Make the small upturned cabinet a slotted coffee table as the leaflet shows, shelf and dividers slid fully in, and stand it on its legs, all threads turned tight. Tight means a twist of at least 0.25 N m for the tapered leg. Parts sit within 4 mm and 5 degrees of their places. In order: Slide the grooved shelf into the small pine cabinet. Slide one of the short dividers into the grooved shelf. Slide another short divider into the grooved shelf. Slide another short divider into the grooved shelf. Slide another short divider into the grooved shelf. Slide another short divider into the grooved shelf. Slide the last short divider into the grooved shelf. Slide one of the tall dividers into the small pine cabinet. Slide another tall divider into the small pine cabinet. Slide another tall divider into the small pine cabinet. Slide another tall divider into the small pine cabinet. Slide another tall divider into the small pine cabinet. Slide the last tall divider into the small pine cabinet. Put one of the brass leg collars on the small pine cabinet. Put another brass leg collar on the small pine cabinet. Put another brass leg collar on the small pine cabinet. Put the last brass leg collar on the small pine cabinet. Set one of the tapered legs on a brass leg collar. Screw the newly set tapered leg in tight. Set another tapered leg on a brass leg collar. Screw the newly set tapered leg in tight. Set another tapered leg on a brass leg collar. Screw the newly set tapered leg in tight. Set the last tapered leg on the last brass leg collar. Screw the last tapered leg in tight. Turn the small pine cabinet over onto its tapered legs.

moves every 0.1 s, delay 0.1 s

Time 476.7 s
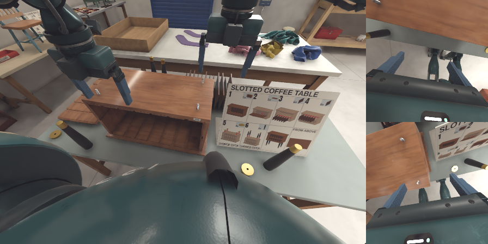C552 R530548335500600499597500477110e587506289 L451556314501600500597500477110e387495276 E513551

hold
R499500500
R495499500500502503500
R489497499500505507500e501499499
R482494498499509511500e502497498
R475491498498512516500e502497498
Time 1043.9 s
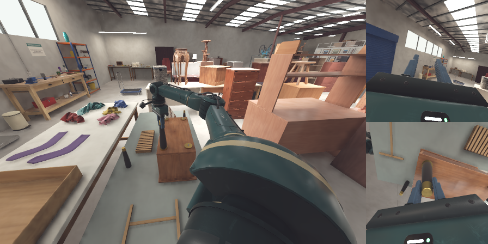C529 R470591404500600500462500593027e528543356 L361496232428454551558500581042e405549134 E440529

R499500499501555500500
R499500499501556500500e500498499
R499500498501556500500
R499500498501555500500
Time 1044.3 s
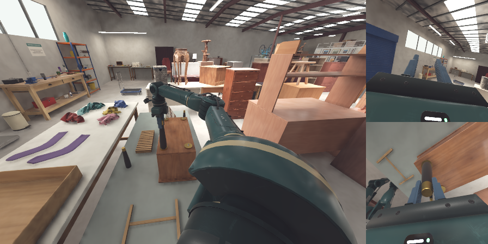C529 R470591404500600500542500591026e528543356 L361496232428454551558500581042e405549134 E440529

R499500498501555500500
R499500498501555500500
R499500498500555500500e500498500 Le500500499
R499500498500555500500
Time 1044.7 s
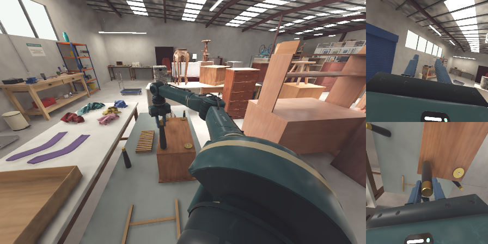C529 R470591404500600501595500531027e528544356 L361497232428454551558500581042e405549134 E440529

R499500498500556500500
R499500498500556500500
R498500498500555500500
R498500498500555500500
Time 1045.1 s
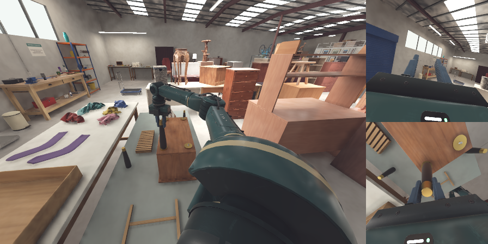C529 R470591404500600501587500450027e528544356 L361496232428454551558500581042e405549134 E440529

R498500498500555501500e501498500 Le500500499
R498500498500555501500 Le499505502
R498500498501555501500
R498500498501555501500
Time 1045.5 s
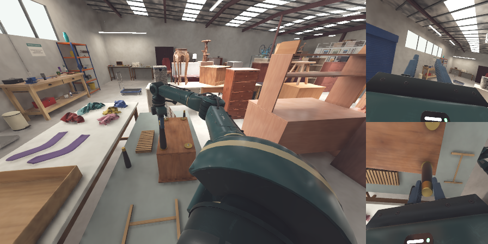C529 R471591404500600500522500402026e528544356 L361496232428454551558500581042e405550134 E440529

R498500498501551501500
R498500499501532500500
R498500499500512500500
hold
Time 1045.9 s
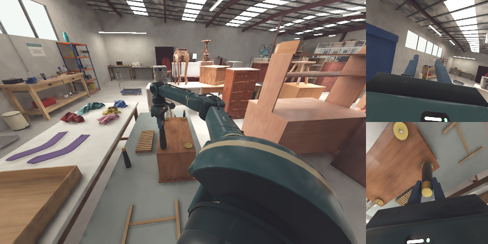C529 R470591404500600500464500407026e528544356 L361496232428454551558500581042e405550134 E440529

hold
R500500500500500500500
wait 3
R499500499500477500512
R498500499500454500500
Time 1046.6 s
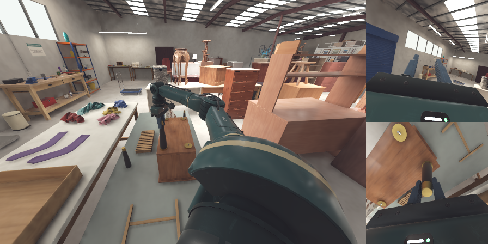C529 R471591404500600500467500406026e528544356 L361496232428454551558500581042e405550134 E440529

R498500499500445500500
R499500499500445500500
R500501500500445500500e501499501
R501501500500445500500
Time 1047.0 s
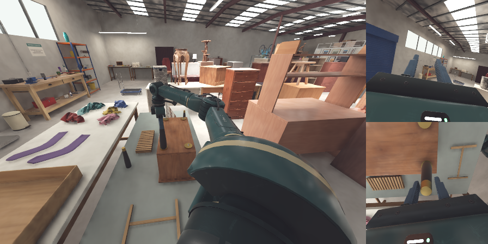C529 R470591403500600501545501411038e528545356 L361496232428454551558500581042e405550134 E440529

R500500500499445500500
R500500500499445499500
R500500500500445500500e500497500 Le500500499
R500500500500445500500
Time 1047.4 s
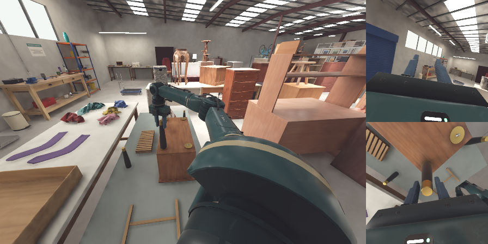C529 R470592403500600501596500473038e528544356 L361496232428454551558500581042e405550134 E440529

R500499500500445500500
R500500500499445500500
R500500500500445499500
R500500500500445499500e500498500
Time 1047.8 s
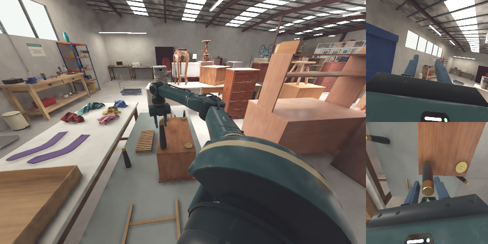C529 R470591403500600500585500553038e528544356 L361496232428454551558500581042e405549134 E440529

R500500500500445500500
R500500500499445500500
R501501500499445500500
R500500500500445500500
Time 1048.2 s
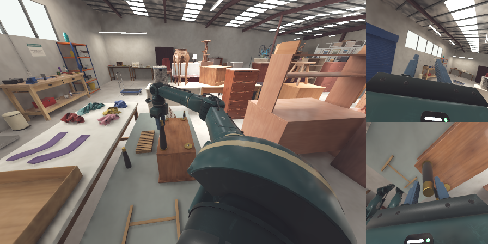C529 R470592403500600500518500598038e528545356 L361497232428454551558500581042e405550134 E440529

R500500500500445500500e500497500 Le500500499
R500500500500445500500
R500499501500445500500
R500500500500445500500
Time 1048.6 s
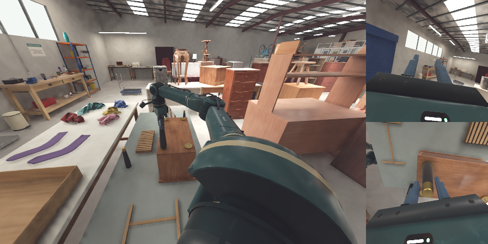C529 R470592403500600501440499580038e528544356 L361497232428454551558500581042e405549134 E440529

R500500500500445500500
R500500500500445499500
R500500500500445499500e499497500 Le500500499
R500500500500445500500
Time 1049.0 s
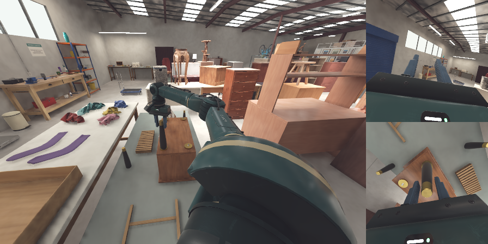C529 R470592403500600501401500510038e528544356 L361497232428454551558500581042e405549134 E440529

R500500500499444500500
R500500500499448500500
R500500500500468500500
R500500500500489500500
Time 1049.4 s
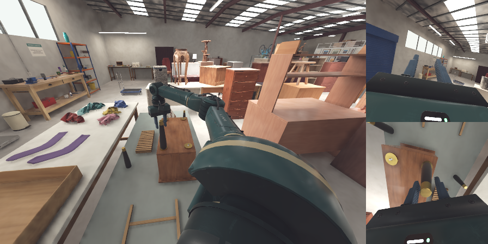C529 R470592403500600501421500438038e528544356 L361496232428454551558500581042e405549134 E440529

hold
hold
R500500500500500500462
hold
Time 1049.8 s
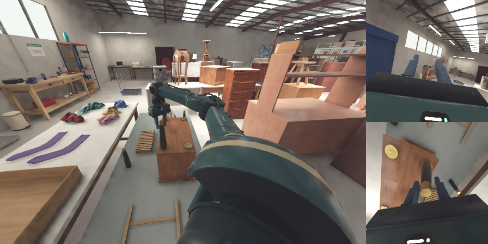C529 R470592403500600501424500435037e528544356 L361496232428454551558500581042e405549134 E440529

hold
hold
R499500499500504500500
R499500499500523500500
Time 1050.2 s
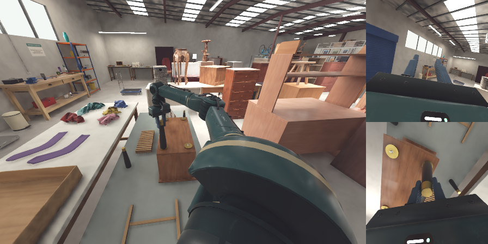C529 R470592404500600501422501437027e528544356 L361496232428454551558500581042e405549134 E440529

R499500499500544500500e500497500 Le500500499
R498500499501554500500
R498500499501555500500
R499500499501555500500
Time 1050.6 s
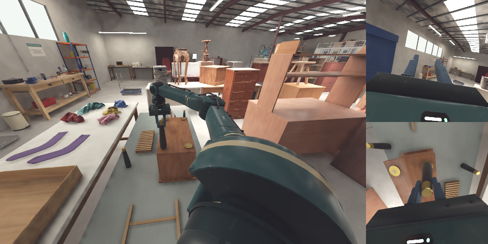C529 R470592404500600501400500504027e528544356 L361496232428454551558500581042e405549134 E440529

R499500499500556500500
R499500499500556501500
R499500499500556501500e501498500 Le500500499
R499500499501555501500
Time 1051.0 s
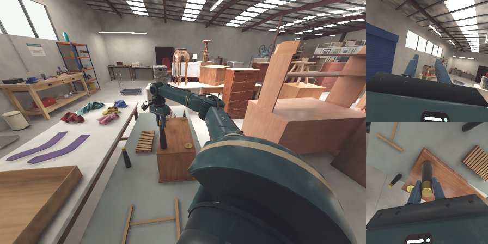C529 R470591404500600500435500576027e528544356 L361496232428454551558500581042e405549134 E440529

R499500499501556501500
R499500499501556501500
R499500499501555500500
R499500499501556500500e500499501
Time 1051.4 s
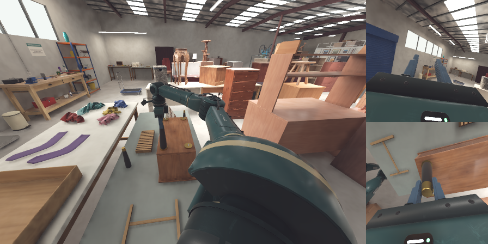C529 R470591404500600500512500599027e527544356 L361496232428454551558500581042e405549134 E440529

R499500499501556500500 Le499505502
R499500498501555500500
R499500498501555500500e501500501
R499500498501555500500
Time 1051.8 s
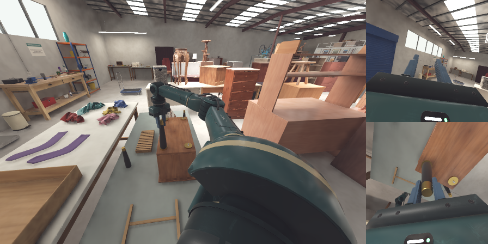C529 R470592404500600500581500558027e528544356 L361496232428454551558500581042e405550134 E440529

R499500498501556500500
R499500498500556500500
R499500498500556500500e499498500 Le500500499
R498500498500555500500
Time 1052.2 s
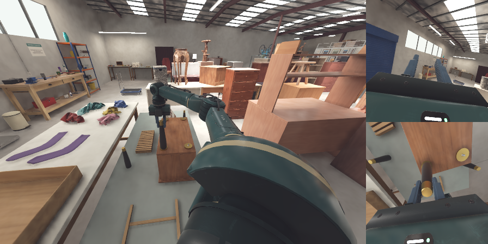C529 R470592404500600501598501479027e528544356 L361496232428454551558500581042e405550134 E440529

R498500498500555500500
R498500498500555500500
R498500498500556500500
R498500498500556501500e501499500
